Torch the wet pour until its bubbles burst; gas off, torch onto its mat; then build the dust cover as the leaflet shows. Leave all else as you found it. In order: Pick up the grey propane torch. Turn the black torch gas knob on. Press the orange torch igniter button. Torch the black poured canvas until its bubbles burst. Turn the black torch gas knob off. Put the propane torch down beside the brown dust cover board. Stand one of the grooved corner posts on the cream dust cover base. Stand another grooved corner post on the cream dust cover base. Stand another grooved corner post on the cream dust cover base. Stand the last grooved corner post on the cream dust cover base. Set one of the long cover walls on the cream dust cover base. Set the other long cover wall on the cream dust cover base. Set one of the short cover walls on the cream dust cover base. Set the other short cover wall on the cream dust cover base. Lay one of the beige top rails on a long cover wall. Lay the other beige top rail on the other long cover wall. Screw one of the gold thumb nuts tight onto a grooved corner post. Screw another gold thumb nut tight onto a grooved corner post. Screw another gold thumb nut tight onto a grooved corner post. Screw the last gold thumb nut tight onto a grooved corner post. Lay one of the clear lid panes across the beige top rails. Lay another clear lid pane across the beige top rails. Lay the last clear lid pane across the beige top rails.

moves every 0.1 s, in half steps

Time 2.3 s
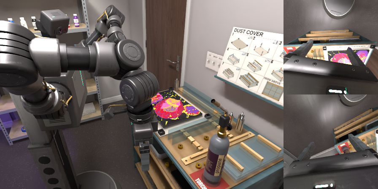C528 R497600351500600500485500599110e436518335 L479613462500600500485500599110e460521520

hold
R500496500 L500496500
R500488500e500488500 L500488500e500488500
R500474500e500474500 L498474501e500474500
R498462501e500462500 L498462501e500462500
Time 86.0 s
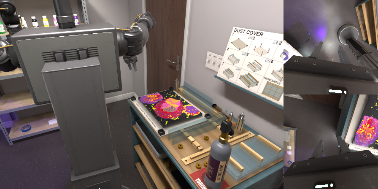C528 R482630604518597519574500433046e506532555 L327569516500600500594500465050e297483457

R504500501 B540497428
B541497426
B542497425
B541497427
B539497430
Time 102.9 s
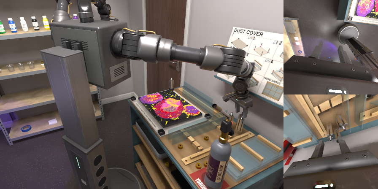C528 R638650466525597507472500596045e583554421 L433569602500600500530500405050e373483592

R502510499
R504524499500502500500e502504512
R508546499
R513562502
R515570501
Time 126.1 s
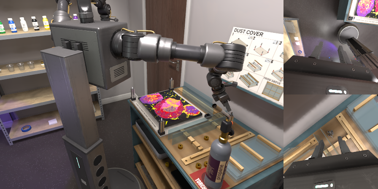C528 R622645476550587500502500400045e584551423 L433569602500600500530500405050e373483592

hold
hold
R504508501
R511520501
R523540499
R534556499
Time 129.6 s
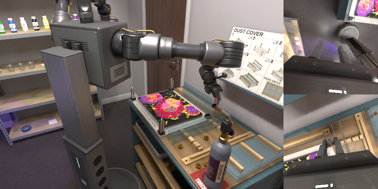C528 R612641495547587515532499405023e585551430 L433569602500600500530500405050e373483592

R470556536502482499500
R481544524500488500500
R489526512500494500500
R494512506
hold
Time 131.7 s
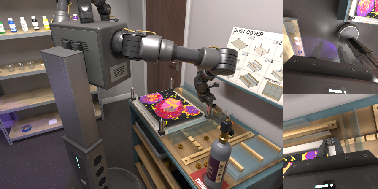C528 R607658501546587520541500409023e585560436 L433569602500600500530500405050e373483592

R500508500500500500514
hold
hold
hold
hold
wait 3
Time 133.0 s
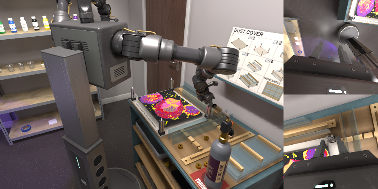C528 R604653499546587520541500409037e585558434 L433569602500600500530500405050e373483592

R456452464498500505493e500470470
R450476439493500515500e498472458
R450504416486500528500
R457526392481500543500
R463538384478500552500
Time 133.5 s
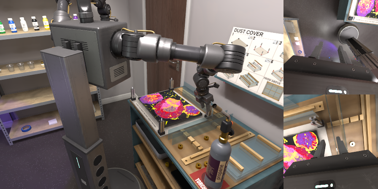C528 R592652479524596510541500409030e584552421 L433569602500600500530500405050e373483592

R471538396479500549500
R480528422483500537500
R487516456489500523500
R493508479
R497502492498500505500
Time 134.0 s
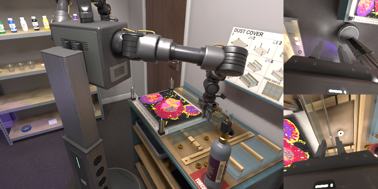C528 R588657465501600500541500409030e582552415 L433569602500600500530500405050e373483592

hold
R500500500500500500500
hold
hold
hold
R500506500
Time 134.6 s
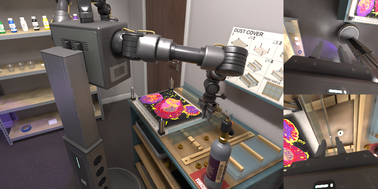C528 R588657465500600500541500409030e582552415 L433569602500600500530500405050e373483592

R500516500
R500536500
R500552500
R500554500
R500544500e503516520
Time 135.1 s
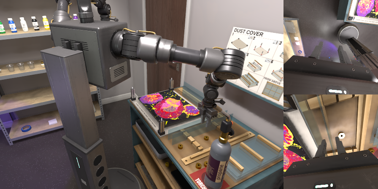C528 R588667464500600499541500409030e582557419 L433569602500600500530500405050e373483592

R498528501
R500512500
hold
R500500500
R500500500500500500469
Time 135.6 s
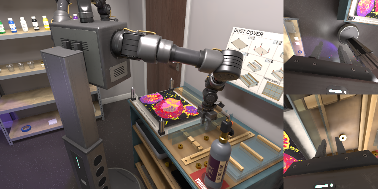C528 R588671465500600500541500409030e583558421 L433569602500600500530500405050e373483592

hold
hold
hold
hold
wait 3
R500498500
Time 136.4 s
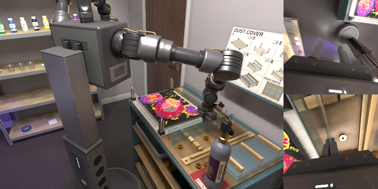C528 R588671465500600500541500409004e583558421 L433569602500600500530500405050e373483592

R500494500
R500484500
R500472500
R499452504
R500430506
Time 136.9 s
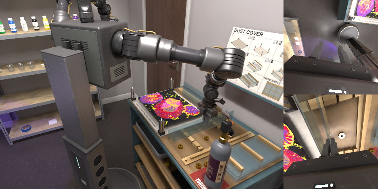C528 R588663465500600500541500409004e583556419 L433569602500600500530500405050e373483592

R504406511
R506392517
R505388526500496500500
R501396535500488500500
R499422559498474501500e513472544 Le500502500
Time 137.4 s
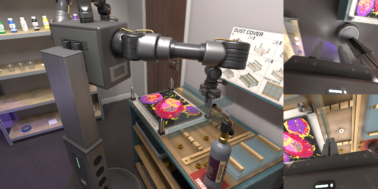C528 R589637471500600500546500411004e582546415 L433569602500600500530500405050e373483592

R496448586499460503500e521470580
R492474608499446503500e522472609 Le500498500
R489492622498438501500e516470628
R488500627498434501500e508476637
R490500626498434501500e496484637
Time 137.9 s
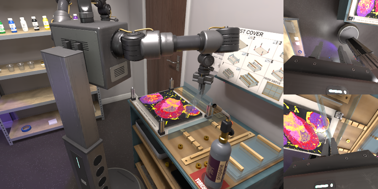C528 R587632501498600497585500448004e587539444 L433569602500600500530500405050e373483592

R488502627498434501500
R489502624498434501500
R488498627500434500500
R488502627500432500500
R489502622497434499500
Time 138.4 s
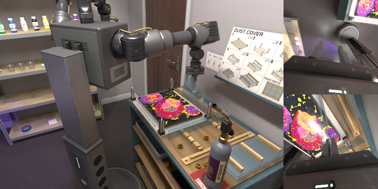C528 R584633534500600495600501507004e579538480 L433569602500600500530500405050e373483591

R490500613497440499500
R493500591499452498500
R495500567501464497500
R498498537500480500500
R501498515500490500500
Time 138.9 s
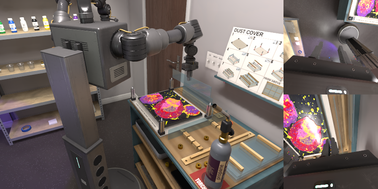C528 R582633554502600494592500540004e565540503 L433569602500600500530500405050e373483591

hold
R500500500
hold
hold
hold
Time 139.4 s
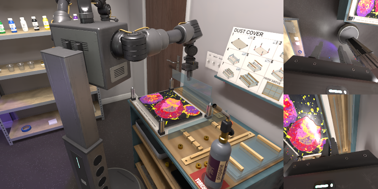C528 R582634554503600494591500541004e564540504 L433569602500600500530500405050e373483591

hold
hold
hold
hold
R501498497
hold
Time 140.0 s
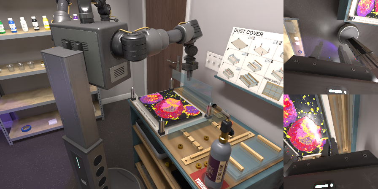C528 R583634553503600494591500541004e564540503 L433569602500600500530500405050e373483591

hold
hold
R498504501
R499512503
R499522503
R498528501
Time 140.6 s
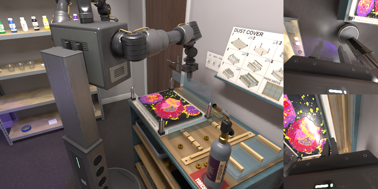C528 R582637554503600494591500541004e564542504 L433569602500600500530500405050e373483591

R498526501
R501520502
R499514503
R499512503503500501500
R498512501505500502500
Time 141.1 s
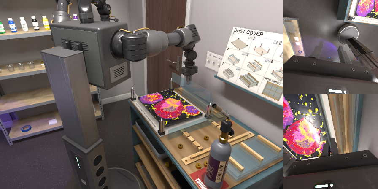C528 R582642554502600495591500541004e563546505 L433569602500600500530500405050e373483591

R499514498505500502500
R501514497507500502500
R501512496505500502500
R501508496505500502500
R499506498
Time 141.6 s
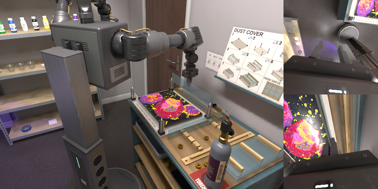C528 R583646554500600500591500541004e566548501 L433569602500600500530500405050e373483591

hold
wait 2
R500498500
hold
R500504500
R500512500
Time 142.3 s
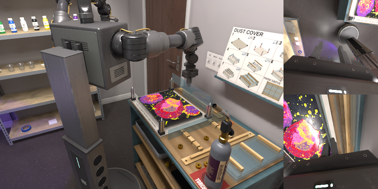C528 R583647554500600500591500541004e566548501 L433569602500600500530500405050e373483591

R499530498
R499546498
R499554498
R501552497
R501542497
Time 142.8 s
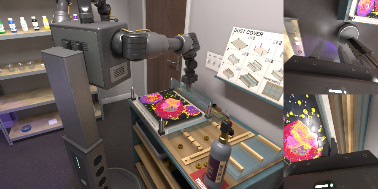C528 R583658553500600500591500541004e563557503 L433569602500600500530500405050e373483591

R500530500
R500516500
R500508500500500500518
hold
hold
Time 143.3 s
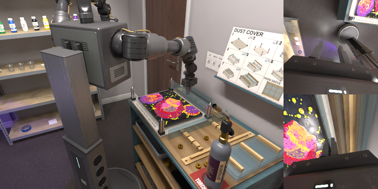C528 R583663553500600500591500541009e561561505 L433569602500600500530500405050e373483591

hold
hold
hold
R499498498
R499492498
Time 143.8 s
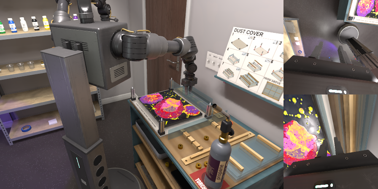C528 R583663553500600500591500541022e561561504 L433569602500600500530500405050e373483591

R500478500
R500460500500502500500
R502440493497508499500
R503428484497514499508
R504436461493528498500
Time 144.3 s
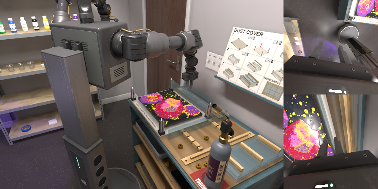C528 R583649551501600499594500534023e566552501 L433569602500600500530500405050e373483591

R507454432491542499500
R508480404487554498500
R507500385485562501500
R506514375485566501500
R507518371486566503500e540504412
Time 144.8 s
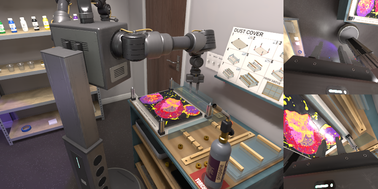C528 R585647524498599487598500482030e577548483 L433569602500600500530500405050e373483591

R506518369485566505500e534502414
R503516372485568507500e530510409
R502518375486568509500e524514403
R502520381488566508500e520520402
R504526389489564510500e511518408
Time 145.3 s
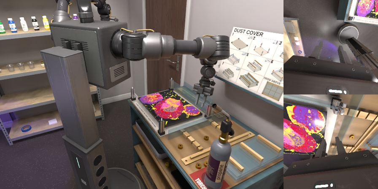C528 R586652491481596482570500428030e585551457 L433570602500600500530500405050e373483592

R503528404491560511500e506522420
R504522431492548509500
R500520451494536506500
R499512473498520505500
R500504487501510502500
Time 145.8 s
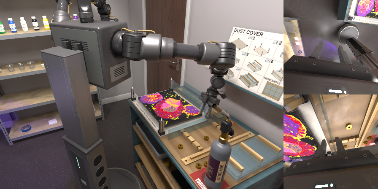C528 R587657476469594486542500409030e586555443 L433569602500600500530500405050e373483592

hold
R500500500500500500500
hold
hold
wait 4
R499500503
